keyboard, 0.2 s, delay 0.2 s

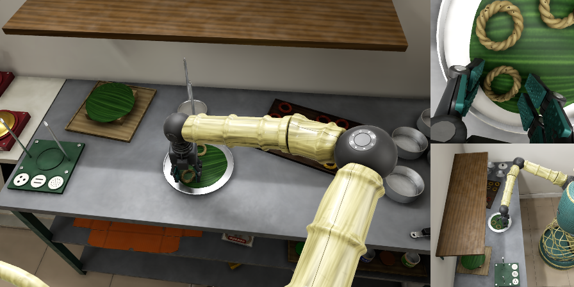R -128 934 619, 0 100 1, 100 0 -3, 59. Base. Camera 958, -3 78 62, 100 4 0

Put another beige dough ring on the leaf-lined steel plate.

> r5 s1
